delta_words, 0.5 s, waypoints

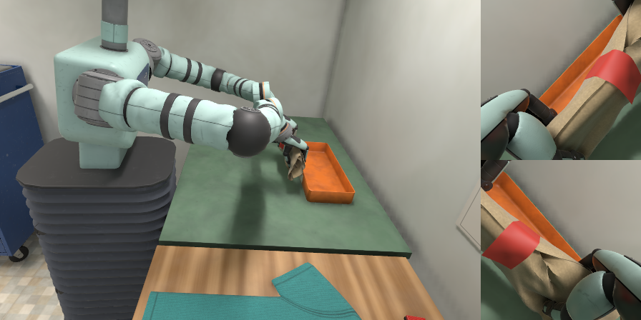R 198 456 805, 5 100 0, 100 -5 4, 0, tips 13 27 103, 19 40 104, 4 36 104. L 194 456 956, 5 100 0, -100 5 -4, 12, tips 13 -14 104, 18 -40 105, 6 -38 105. Base. Camera 1357, 3 49 87, 100 -6 0

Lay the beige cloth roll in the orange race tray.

R right 84 away 6 cw 2 tipright 3t501512496i498493497m501496498 L right 90 up 1 away 7 cw 2 tipright 2 close 12t502479496i498513494m498505497 B500500500
